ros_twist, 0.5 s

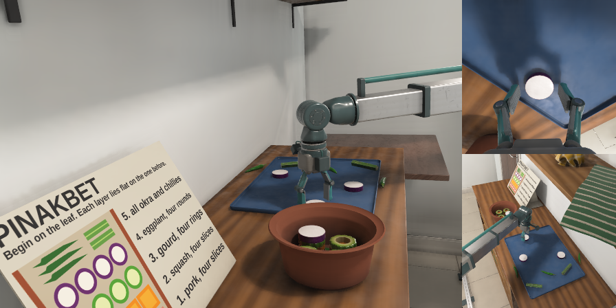R 512 -620 31, 0 0 -100, -79 62 0, 70. Base. Camera 1489 -303 447, -84 -48 -26, -48 87 -8

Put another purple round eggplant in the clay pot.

twist: {linear: {x: 0.000, y: 0.000, z: -0.011}, angular: {x: 0.00, y: 0.00, z: 0.00}}
gripper: {position: 0.050}
cmd_vel: {linear: {x: 0.000, y: 0.000}, angular: {z: 0.000}}
